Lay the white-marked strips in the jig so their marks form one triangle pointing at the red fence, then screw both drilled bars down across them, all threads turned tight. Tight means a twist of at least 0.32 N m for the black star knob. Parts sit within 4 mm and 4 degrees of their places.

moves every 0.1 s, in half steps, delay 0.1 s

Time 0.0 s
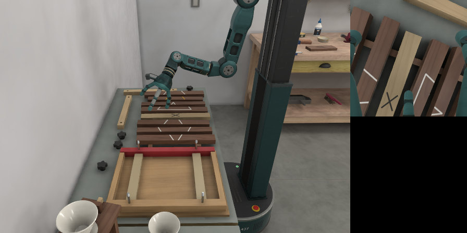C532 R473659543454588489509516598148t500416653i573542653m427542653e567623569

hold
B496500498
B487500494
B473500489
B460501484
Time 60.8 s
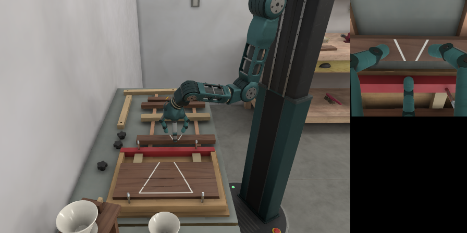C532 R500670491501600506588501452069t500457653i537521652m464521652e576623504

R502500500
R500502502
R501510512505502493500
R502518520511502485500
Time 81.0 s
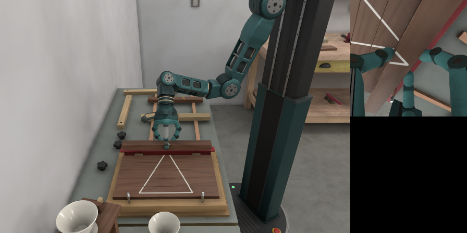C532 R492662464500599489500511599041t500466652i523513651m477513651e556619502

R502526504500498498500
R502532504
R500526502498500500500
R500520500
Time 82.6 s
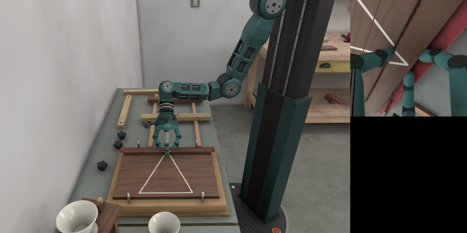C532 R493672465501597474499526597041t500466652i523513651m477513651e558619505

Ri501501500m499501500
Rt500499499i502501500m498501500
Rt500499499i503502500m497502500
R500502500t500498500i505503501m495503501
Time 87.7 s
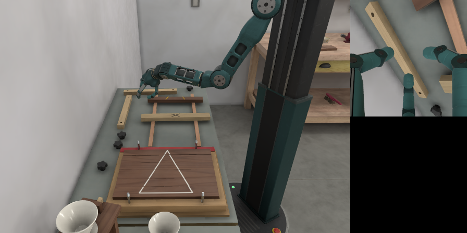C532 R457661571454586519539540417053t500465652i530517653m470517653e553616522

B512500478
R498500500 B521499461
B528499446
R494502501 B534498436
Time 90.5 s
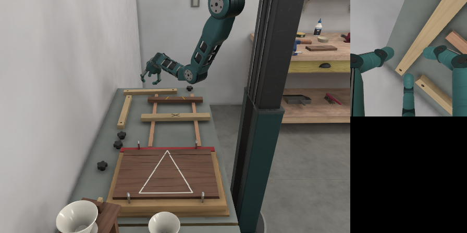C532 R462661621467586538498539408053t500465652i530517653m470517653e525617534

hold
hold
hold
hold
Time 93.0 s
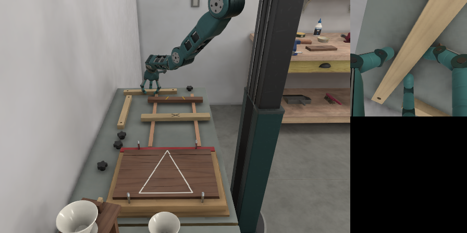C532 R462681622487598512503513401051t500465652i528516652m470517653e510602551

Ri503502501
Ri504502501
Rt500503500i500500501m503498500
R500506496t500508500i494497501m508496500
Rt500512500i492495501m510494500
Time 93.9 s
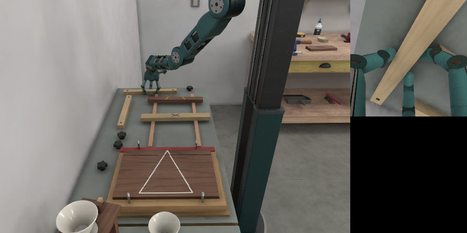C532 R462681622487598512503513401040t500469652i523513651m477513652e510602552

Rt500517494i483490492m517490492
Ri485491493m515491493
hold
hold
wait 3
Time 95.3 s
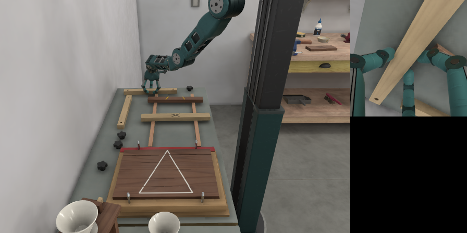C532 R463679622487598512503512401035t500468653i519511650m481511650e511603551

R519452438500486498500
R525462415500482496500
R527468401501478494500
R531476393501476492500
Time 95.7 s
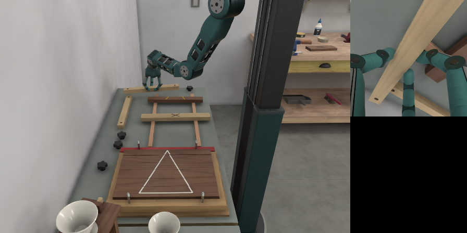C532 R467669605489599511516512402033t500468653i518510650m482510650e523616534

R531478393499476492500
R529480393499478492500
R531480393499478492500
R530482391499476492500
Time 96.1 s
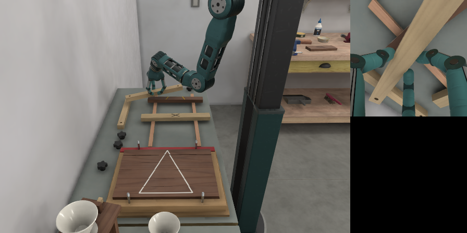C532 R473666584493599510531512406033t500468653i518510650m482510650e532621522

R530482391497476492500
R530482389497478492500
R528480391497478492500
R528480391497478492500
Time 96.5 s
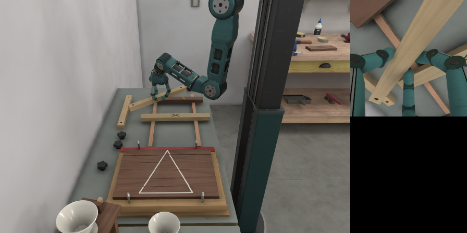C532 R480662561497600508547509412033t500468653i518510650m482510650e544624511

R529482393497478492500
R528482391497478492500
R528482391497478490500
R526482391497478490500
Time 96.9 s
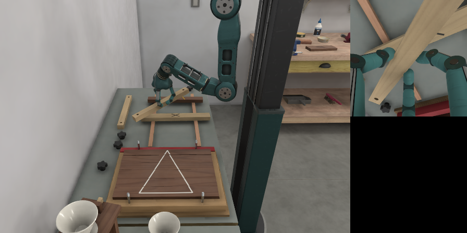C532 R487657537502600507561505421033t500468653i518510650m482510650e556624506

R526482389495478492500
R528482389495478492500
R528484391495478492500
R530486391495476494500
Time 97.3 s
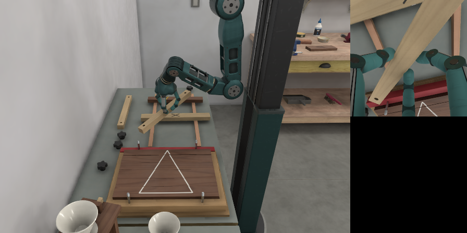C532 R493654514507600506574499433033t500468653i518510650m482510650e561623510

R532490391494476499500
R536494390492474503500
R541496392490474505500
R544498392491472507500
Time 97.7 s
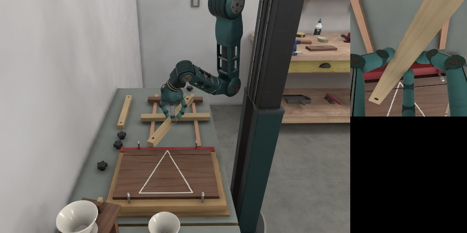C532 R501652491506600504585497448033t500468653i518510650m482510650e559623516

R547500393489472509500
R547502393489470511500
R548502391489470513500
R548504391489470515500
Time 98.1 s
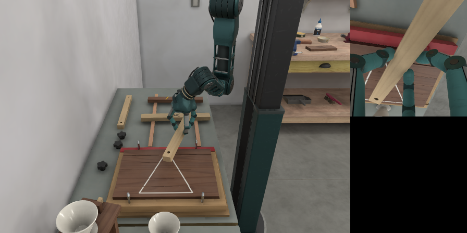C532 R511652469499600499595501468033t500468653i518510650m482510650e554623518

R548504391489470515500
R547506395491472513500
R547510397493472513500
R540516414493476513500
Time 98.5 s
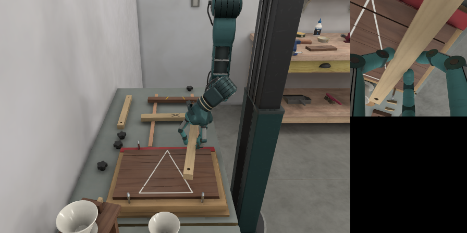C532 R523654444488599491599511491033t500468653i518510650m482510650e548624508

R529520439495484509500
R515518467496490504500
R505508486498496502500
hold
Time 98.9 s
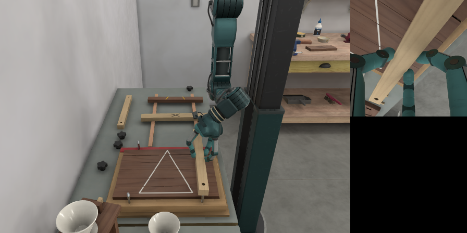C532 R527657435485598488599515499033t500468653i518510650m482510650e549624505

hold
hold
hold
R498504498499500494500
R498510498499498490500
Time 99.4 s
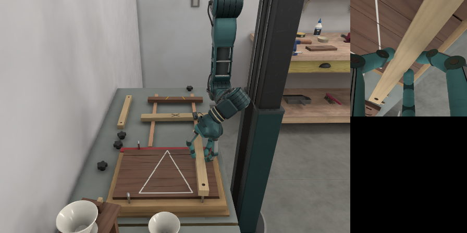C532 R526657435485598488599515499033t500468653i518510650m482510650e549624505

R498514498
R500514500
R500508500
hold
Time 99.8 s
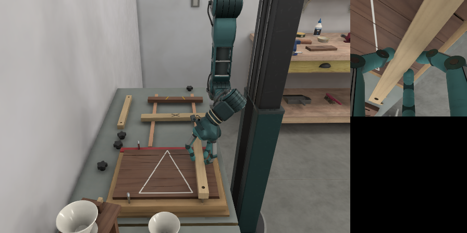C532 R526660435489599487599511500033t500468653i518510650m482510650e548624505

hold
R500508502
R500518502
R500524500
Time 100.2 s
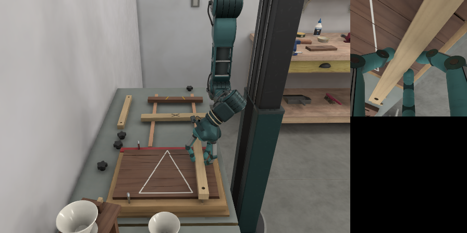C532 R526661435489599487599511500033t500468653i518510650m482510650e548624506

R500522500500500500500
R500522500
R502518500
R502510500
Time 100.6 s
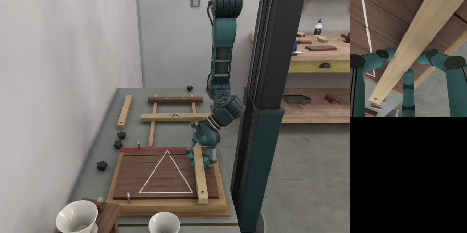C532 R526666435489599488599511500033t500468653i518510650m482510650e548624507

hold
hold
Rt500514496i491495496m509495496
Rt500505499i497498499m503498499
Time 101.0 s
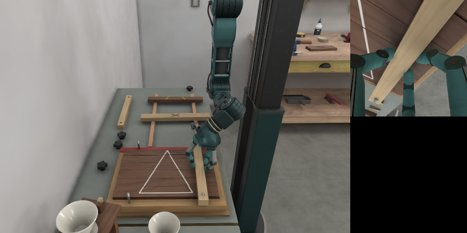C532 R526668435489599488599511500033t500468653i518510650m482510650e548624507

Rt500499500i501500500m499500500
Ri501501500m499501500
Rt500499499i502501500m498501500
R498500500t500499499i502501500m498501500
Rt500496500i507504501m493504501
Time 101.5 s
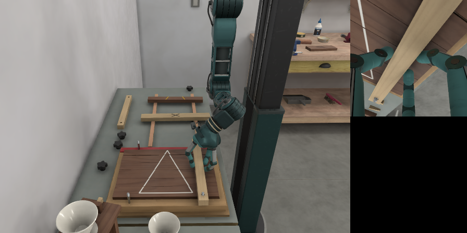C532 R526668435489599488599511500038t500465653i520511650m480511650e548624507

Rt500496500i511506502m489506502
Rt500499500m490506502
Rt500502500m495503501
Rt500503500
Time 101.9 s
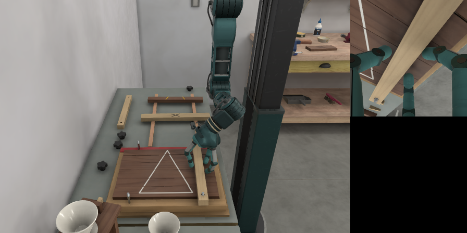C532 R526668435489599488599511500055t500462653i529517652m470517652e548624507

hold
hold
R500490500
R500478500
R500470500
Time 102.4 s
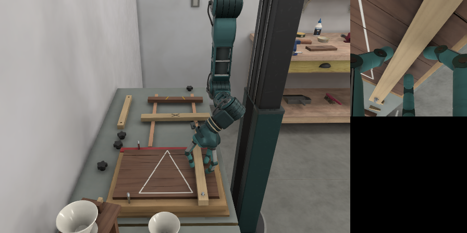C532 R526667435489599488599511500054t500464653i530517652m470517652e548624507

R500468500
R500480500
hold
hold
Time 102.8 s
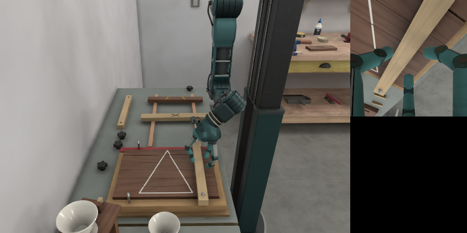C532 R526661435489599488599511500054t500464653i530518652m470517652e548624506

R481492510491508507500
R458484522481518514500
R429484538474528520500
R406488549470536525500
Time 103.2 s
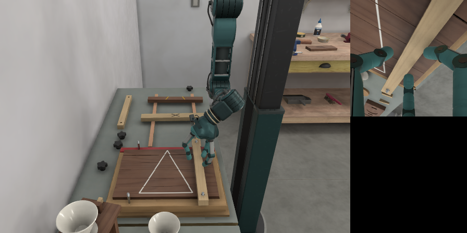C532 R520659438481596480598517490054t500464653i530518652m470517652e549624513

R392494554474540526500
R387498556482542526500
R389504560492542523500
R392506568498540518500
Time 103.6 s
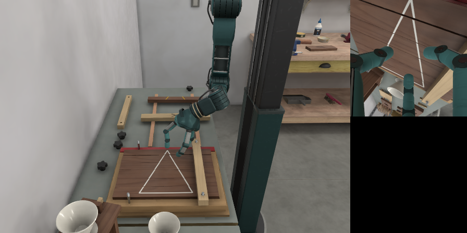C532 R496658449458587474586530458054t500464653i530518652m470517652e552623520

R397508580501536516500
R402510589505534516500
R410512596507530513500
R417512600507526511500
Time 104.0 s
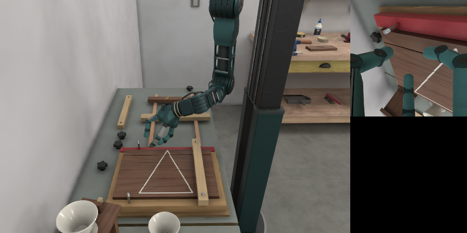C532 R477659464445582486571538441054t500464653i530518652m470517652e555623519

R425514607507524509500
R432514611507522509500
R440516616507518507500
R446516619506516503500
